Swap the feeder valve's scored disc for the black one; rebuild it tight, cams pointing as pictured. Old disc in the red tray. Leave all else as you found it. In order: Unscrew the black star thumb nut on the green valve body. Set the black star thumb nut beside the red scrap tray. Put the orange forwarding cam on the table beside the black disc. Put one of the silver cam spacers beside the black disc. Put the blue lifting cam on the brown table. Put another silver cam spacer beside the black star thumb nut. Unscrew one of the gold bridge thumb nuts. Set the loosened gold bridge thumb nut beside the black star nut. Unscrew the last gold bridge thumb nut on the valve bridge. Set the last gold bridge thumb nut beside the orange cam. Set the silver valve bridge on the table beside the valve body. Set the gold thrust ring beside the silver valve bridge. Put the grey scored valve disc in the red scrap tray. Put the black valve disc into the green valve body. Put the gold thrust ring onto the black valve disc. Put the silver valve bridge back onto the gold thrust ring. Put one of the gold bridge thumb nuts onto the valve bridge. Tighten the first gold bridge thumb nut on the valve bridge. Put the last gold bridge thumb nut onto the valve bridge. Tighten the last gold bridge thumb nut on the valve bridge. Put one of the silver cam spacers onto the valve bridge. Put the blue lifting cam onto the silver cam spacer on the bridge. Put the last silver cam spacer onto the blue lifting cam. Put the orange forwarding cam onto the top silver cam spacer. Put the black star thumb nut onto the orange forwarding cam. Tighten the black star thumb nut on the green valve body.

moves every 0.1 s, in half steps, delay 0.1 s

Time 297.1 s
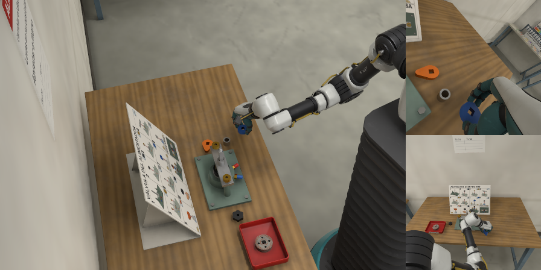C548 R520864594500600500446500584032t515524624i524571625m506571625r491540559l479540553e608829601

R447408448500506500500l500501498
R444416438500508500500r499501498
R447424432502508500500
R451430421502506500500
R460436413500506500500t503526492r500502499l500501499
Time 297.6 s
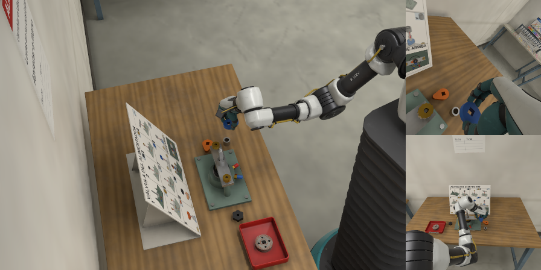C548 R506844578500600500451500587032t515524624i524571625m506571625r490542556l478541552e590827578

R473442405500506500500
R486450399500506500500
R495464404500506500500
R499476415500506500500
R496486438
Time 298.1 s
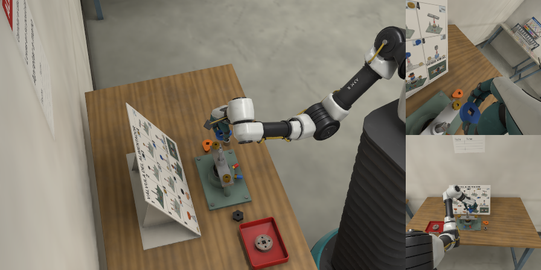C548 R502834555500600500455500589032t515524624i524571625m506571625r490543556l478542551e582820552

R495492458
R497494480
hold
R502496500
hold
